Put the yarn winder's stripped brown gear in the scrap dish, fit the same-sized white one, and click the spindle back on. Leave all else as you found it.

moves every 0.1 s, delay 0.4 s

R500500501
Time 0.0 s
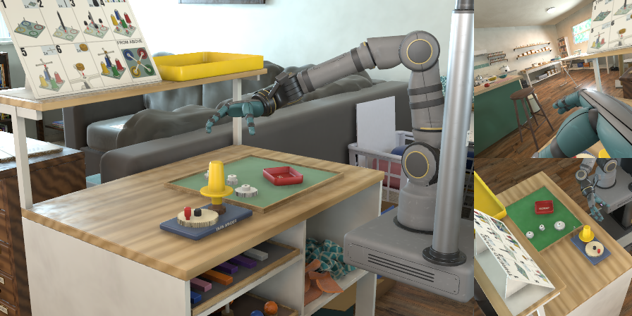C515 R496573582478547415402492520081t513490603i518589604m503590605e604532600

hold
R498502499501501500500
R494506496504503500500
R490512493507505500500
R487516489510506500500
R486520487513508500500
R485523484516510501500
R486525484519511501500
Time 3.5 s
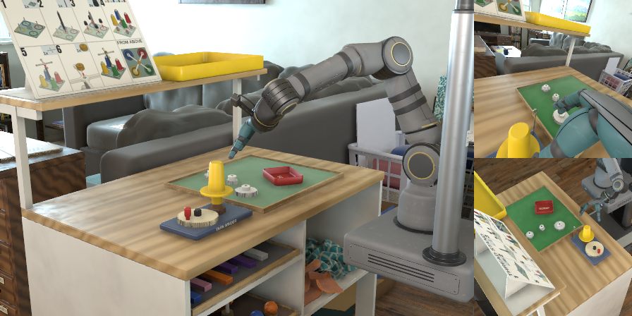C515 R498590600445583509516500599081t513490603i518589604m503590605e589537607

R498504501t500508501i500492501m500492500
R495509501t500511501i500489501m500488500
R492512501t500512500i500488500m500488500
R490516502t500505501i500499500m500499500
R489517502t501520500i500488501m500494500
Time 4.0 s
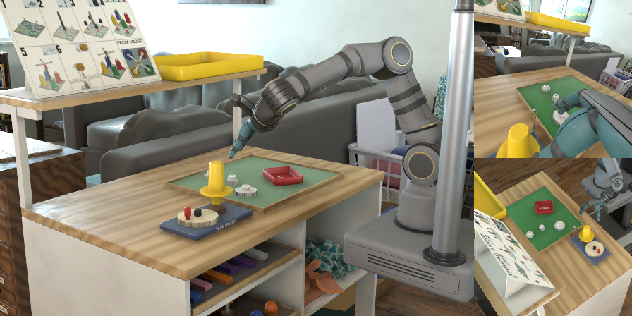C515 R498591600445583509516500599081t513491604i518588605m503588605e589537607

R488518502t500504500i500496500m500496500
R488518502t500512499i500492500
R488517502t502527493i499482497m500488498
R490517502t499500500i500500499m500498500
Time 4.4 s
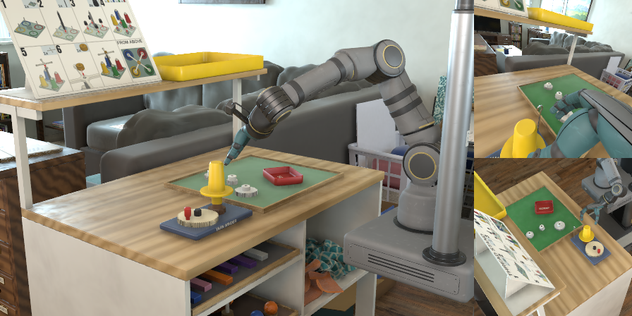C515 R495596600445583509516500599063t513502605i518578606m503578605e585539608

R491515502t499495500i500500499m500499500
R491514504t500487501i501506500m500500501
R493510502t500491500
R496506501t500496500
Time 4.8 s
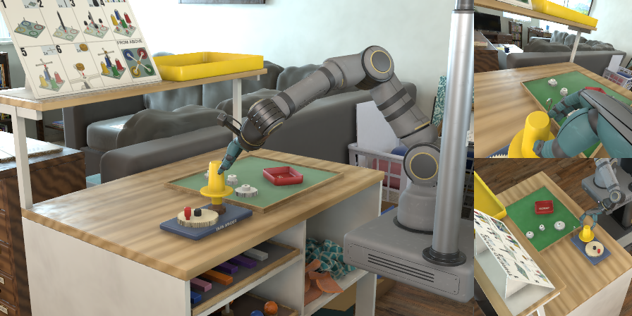C515 R490602600445583509516500599032t513521603i517563605m504569605e579543609

Rt500500501
Rt500502500
hold
Rt500505500i500495501m500495500
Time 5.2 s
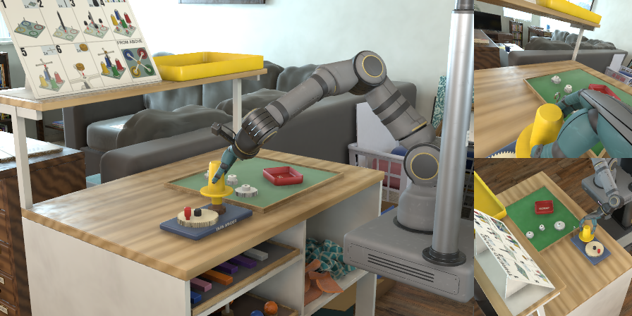C515 R487607601445583509516500599046t512510604i518568605m504568605e575546610

Rt500505500
Rt500505500i500495500m500495500
Rt500504500i500494500m500495500
Rt500499500i500494500m500495500
Rt500501500i500499500m500499500
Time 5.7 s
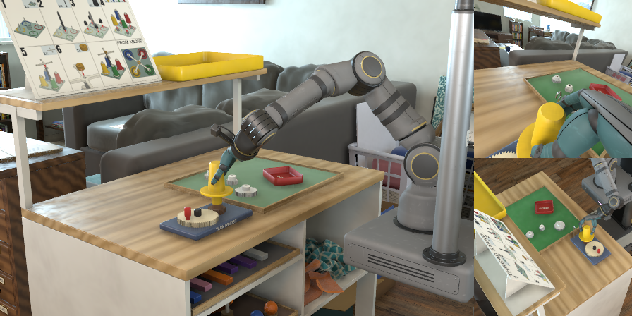C515 R487607601445583509516500599043t513511605i518567605m504567605e574547610

Rt501518496i499490497m500495498
Rt504536488i499480493m500490496
Rt505544479i499472488m500485494
Rm501485494
Rt506543479i499470488m501483494
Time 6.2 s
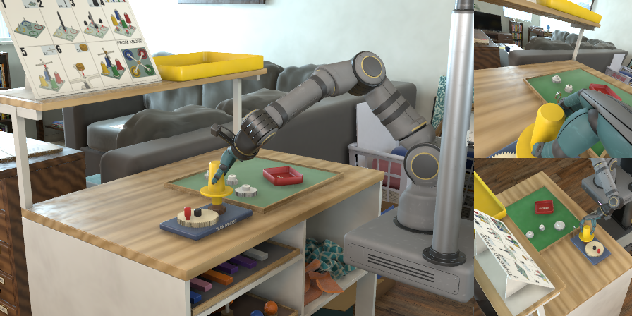C515 R487607601445583509516500599035t512514605i518561606m503562606e574547610

hold
hold
hold
hold
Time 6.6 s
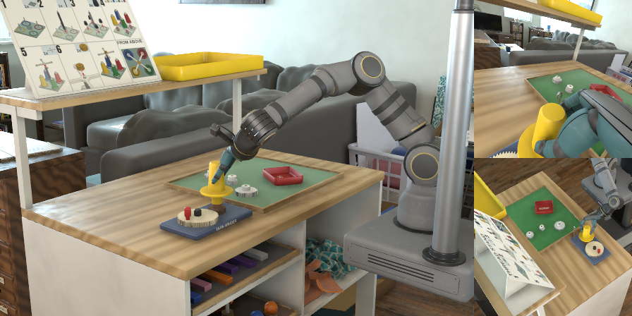C515 R487607601445583509516500599031t512517604i514561605m503561605e574547610

R500497501
R500495501
R500492501
R500490501
R501488501
R502491501
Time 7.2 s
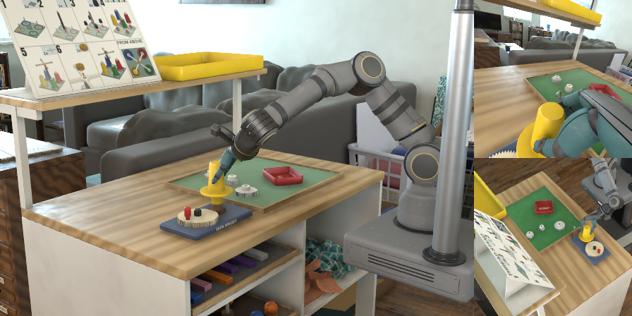C515 R487607601445583509516500599030t513518604i521559605m504561605e574547610

hold
hold
Rt507543478
hold
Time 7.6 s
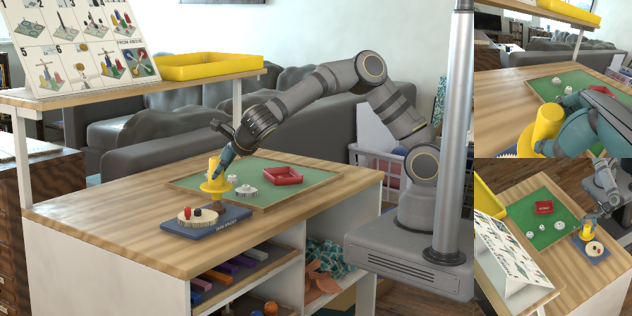C515 R487604601445583509516500599030t512517604i521559605m504561605e575546610

hold
R501497502t506539483i496475490m500485495
R500493502499500500500t505535485i496477491m500486495
R498488502t505532487i495479492m500487496
R494484502498499501500t504531489i494480493m501488496
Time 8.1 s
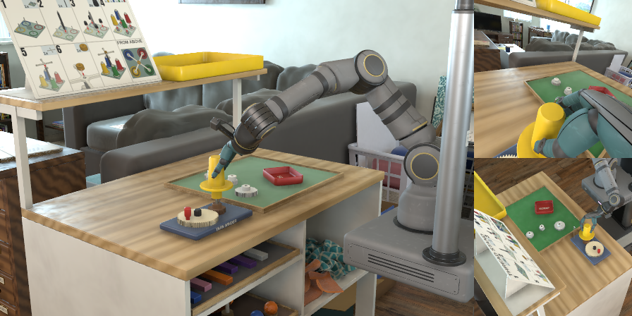C515 R487604601445583509516500599030t512517604i521559605m504561605e575546610

R484485501498496501500t504529490i497481494m501489497
R473489501498493501500t503528490i499482494m501490497
R460495500499490500500t502528491m501491497
R451501499500489500500t501527492i499483495
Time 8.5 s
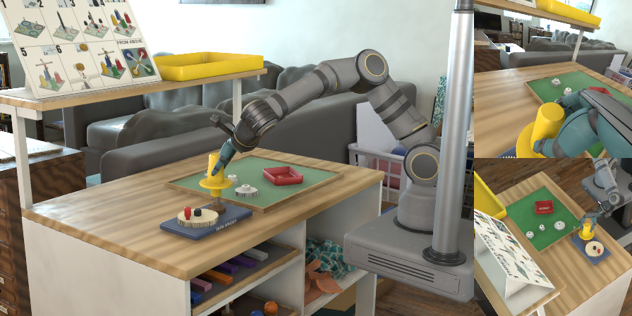C515 R487602601445583509516501599031t513517604i520559605m503561605e576545610

R449509499500489500500t500526492
R452516499500490501500
R461525500500493501500
R470533499500496501500
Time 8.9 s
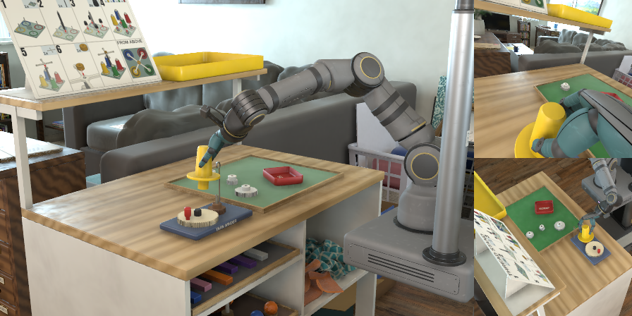C515 R478598601444583503509503600031t515517604i518560605m503560605e572548610

R481535499i498484495
R489533500
R495525501t500526492m501492497
R498518500
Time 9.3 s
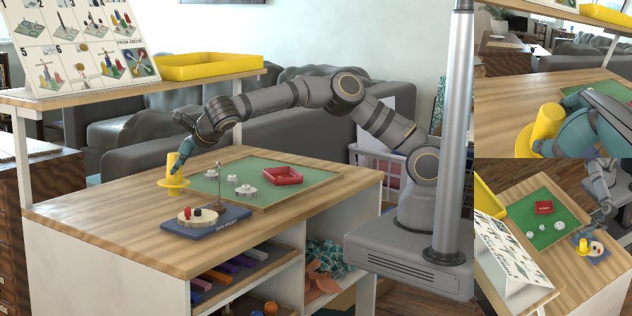C515 R460603601445583496497503600031t515516604i518560605m504561605e561560607

R500510500
R501506500
R501502501
hold
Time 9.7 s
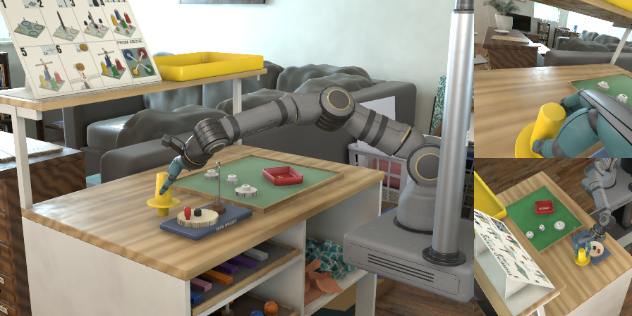C515 R454615600444583495495503600031t514516604i517560605m504561605e556567606

hold
R500499501
hold
Rt500525493
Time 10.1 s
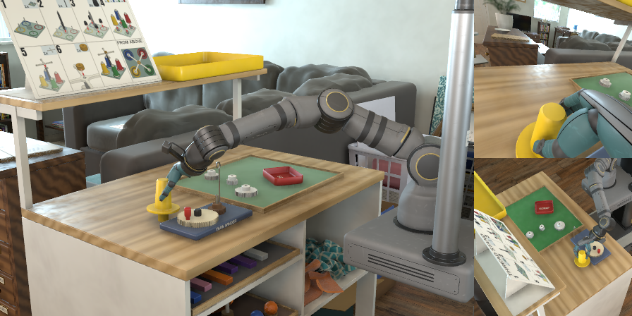C515 R454618600444583495495503600031t513517604i517560605m504561605e556568606

hold
Rt500516497i500490498m500495499
Rt500503500i500499500m500499500
Rt501500500i500501500m500501500
R501500500t501499500i500502500m500502500
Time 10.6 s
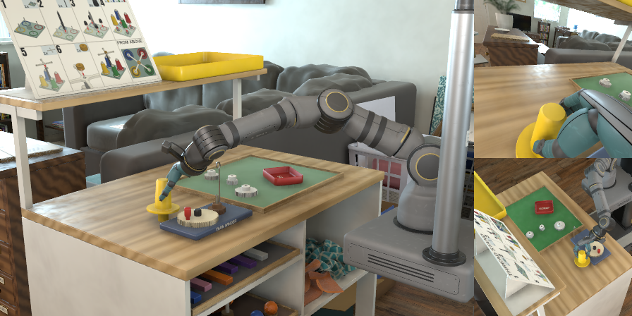C515 R454618600444583495495503600032t513516604i517560605m504561605e556568606

Rt501499500i499502500m500502500
Rt500498500i499503500m500503500
Rt500495499i500505500m500505500
Rt499497500m500504500
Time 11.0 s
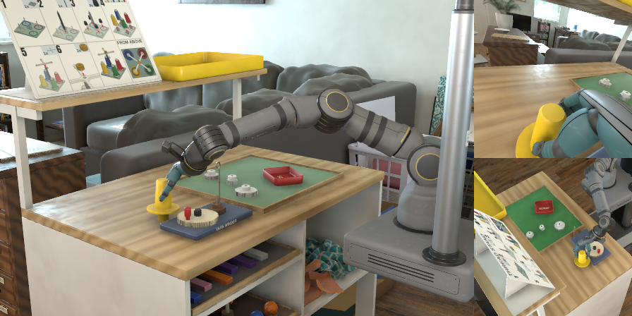C515 R454618600444583495495503600035t513514605i517561605m503562605e556568606

Rt499499500m500501500
Ri501501500
R500499501
Rt500501500
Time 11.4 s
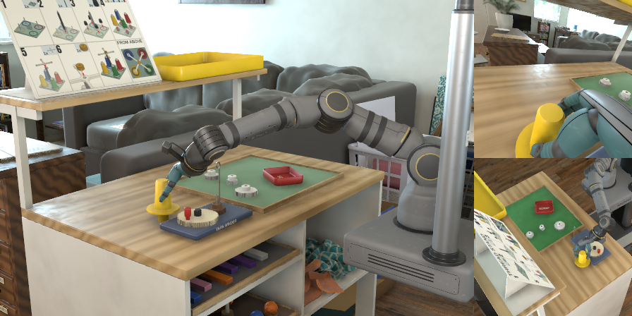C515 R454618600444583495495503600042t513511604i517565605m503566605e556568606

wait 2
R502497501t500496500i500504500m500505500
R504492501501500500500t500493500i500508500m500508500
R507483501502500500500t500493500m500508500
R511475500502500500500t500498500i500501500m500502500
R520471500501501500500t500496500i500503500m500504500
R529473501501503499500
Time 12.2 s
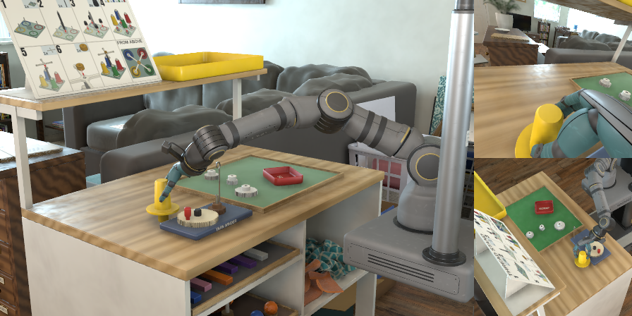C515 R454618600444583495495503600044t513511605i518567605m503567605e556568606

R540482501501505499500t500493500i500507500m500507500
R549492500500507498500i500506500
R556501500500509498500
R558506500500510497500
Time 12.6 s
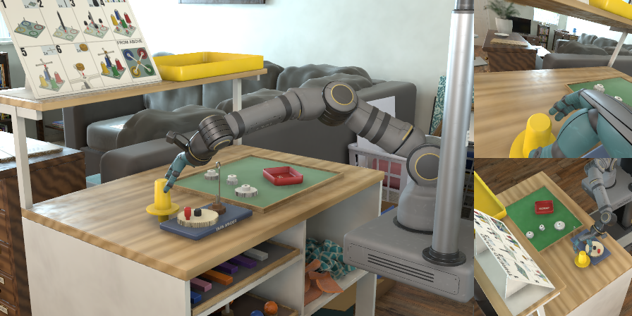C515 R458610600444583497495501600055t513505605i518573605m503573605e559563607

R556509500500510498500
R551508500500509498500
R540506501500508499500
R527504501
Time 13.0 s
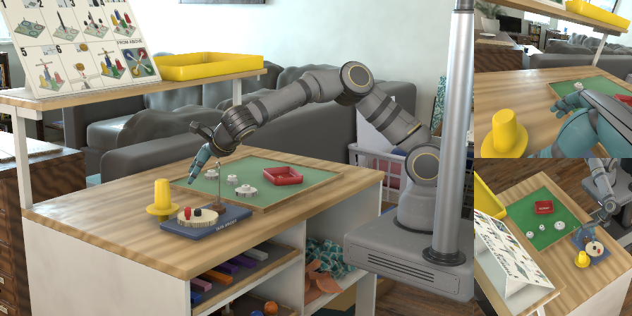C515 R475606600445584502503500600069t513499605i518580606m503580605e569551610

R514503501499503499500
R506501500
hold
hold
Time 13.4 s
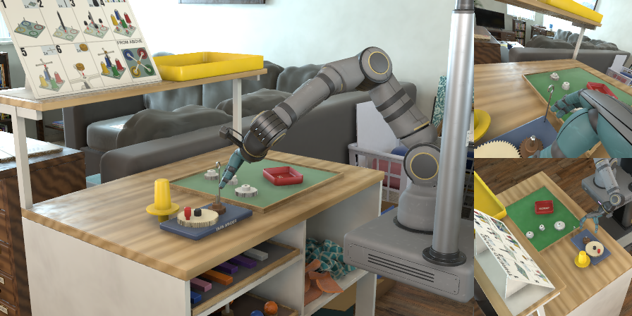C515 R494609599447584508514500599070t512498605i518581606m503580605e579543609

hold
hold
Rt500499500i499501500m500495499
Rt500496500i497504500m500477493
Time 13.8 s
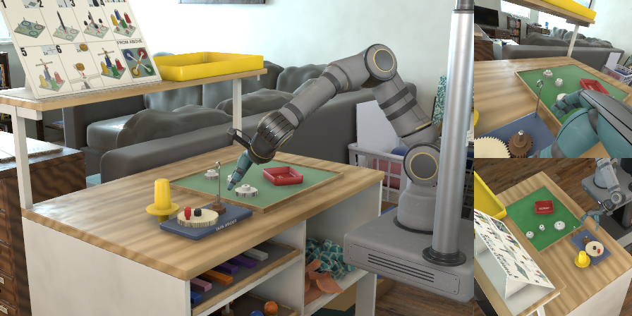C515 R497609599448585509517500599070t512498605i518581606m503580605e581542609

Rt500493499i496507499m501461475
Rt500493498i496506498m502463462
Rt500495499
hold
Ri499503499m500498494
Rm500500495
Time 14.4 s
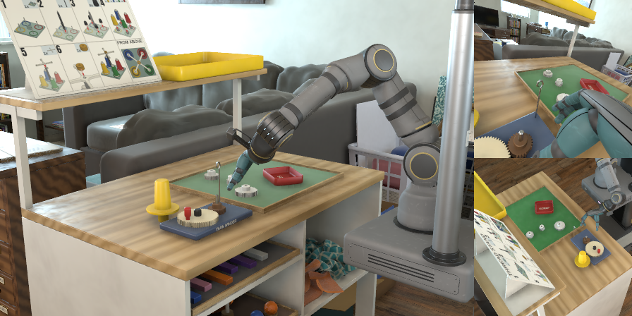C515 R497610599448585509517500599065t512495605i516585605m503558598e580542609

hold
hold
R499501502t500507501i500496501
R498503502t500513501i500491501
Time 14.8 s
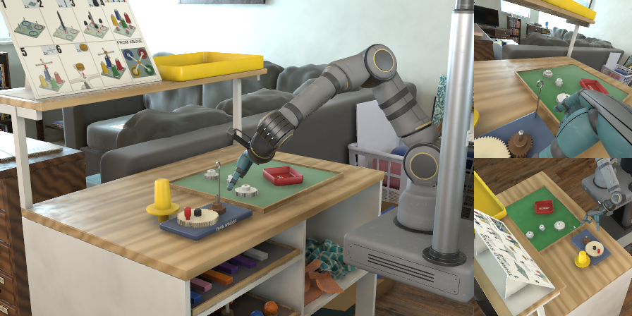C515 R497610599448585509517500599059t512490603i513586605m505536566e580542609

R496506502t500515501i500489501
R494509501t500512500i500487500
R493511502t500512500i500487500
R492512502t500506500i500489500
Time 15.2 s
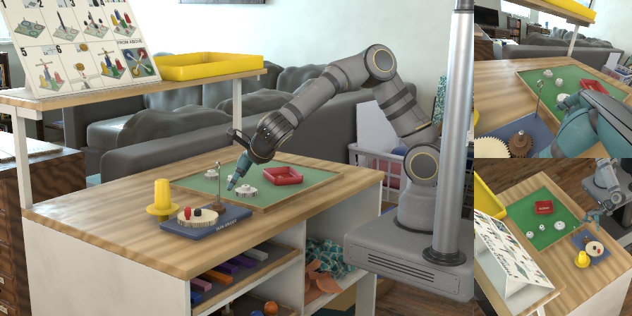C515 R497610599448585509517500599056t512493604i513587605m505537562e580542609

R492513502t500506500i500494500
R492513502t500502500i500499500
R491512503t500507500i500495500m500500499
R492512502t500501500i500499500m500499500
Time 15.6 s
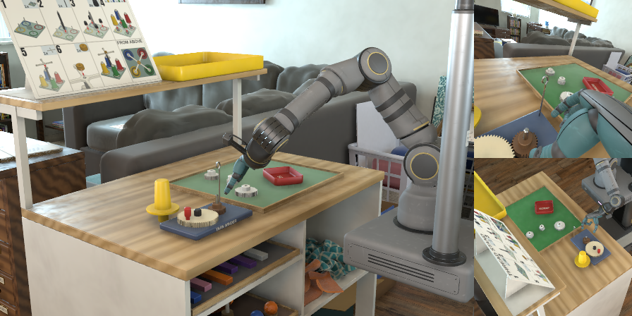C515 R495613600448585509517500599033t512509605i513571605m505537562e578544609

R492511502t500503500i500494500
R493511502i500498500m500500501
R494510502t500502500i500498500
R495509502t501508499i501494499m500500499
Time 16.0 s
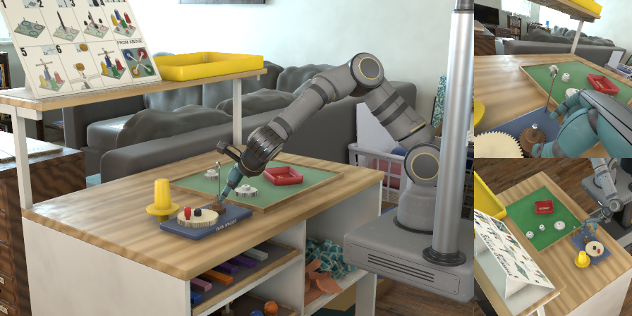C515 R491618600448585509517500599025t512514605i513565605m505537562e573547610

R497506502t500501500i500499500m500501500
R498504501t500506499i500494499m500500499
R499502501t499498500i499502500m500500501
Rt500498500
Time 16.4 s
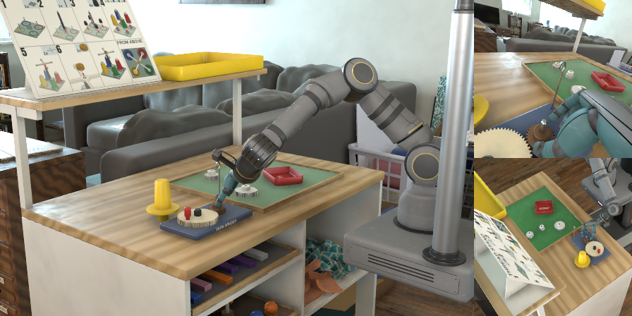C515 R489622601448585509517500599022t513515605i513563605m505536563e570550610

Ri500503501
Rt500502500i500498500
Rt500505500i500496500
Ri500495500
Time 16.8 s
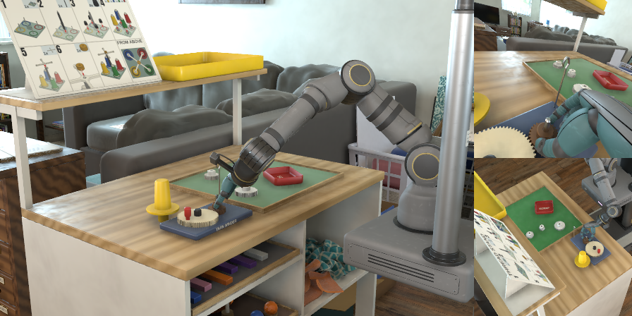C515 R488624601448585509517500599016t513519604i513559605m505536562e569552610

Rt500504500i500496500
Rt500503500i500496500
Rt500499500i500496500
Ri500496500
Rt500501500i500499500
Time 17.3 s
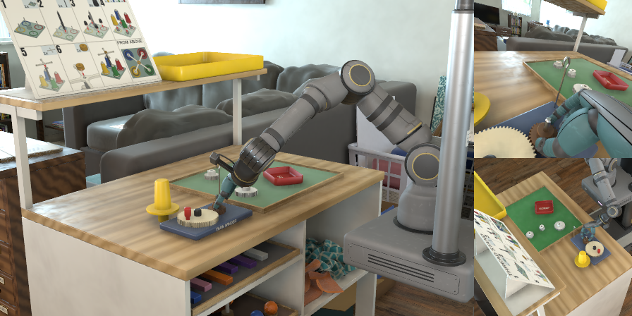C515 R488624601448585509517500599014t513521604i513558605m505536563e569552610

Rt501507499i501496499m500500499
Rt501513497i501492497m500500497
Rt501514496i502488496
Rm500500497
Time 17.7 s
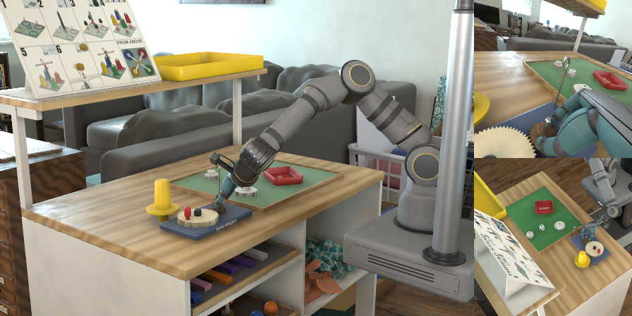C515 R488624601448585509517500599012t513521604i513555605m505536563e569552610

Rt501513496i502488496m500500497
hold
Rm500500497
hold
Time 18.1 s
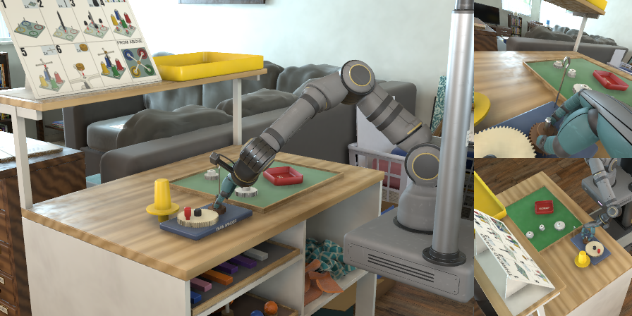C515 R488624601448585509517500599009t513524604i513554605m505537561e569552610

hold
R501496501m500500498
R501493501
R501487501
R501482501m500500498
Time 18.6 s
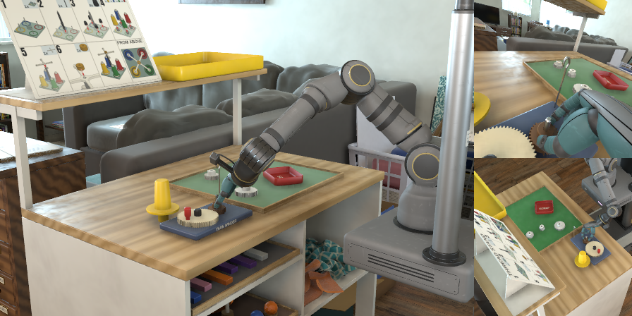C515 R488624601448585509517500599009t513524604i514554605m505537556e569552610

R501476501
R501474502
R504474505500501500500
R507476509500502500500t502513497m500501499
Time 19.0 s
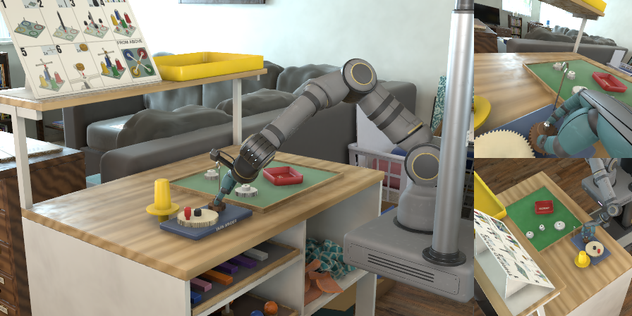C515 R488621601448585509517500599009t513524604i514554605m505537555e570551610

R515481519500504500500
R523486529500507500500e523485507
R531492539500509500500e530483507
R536496545500510500500e534482504
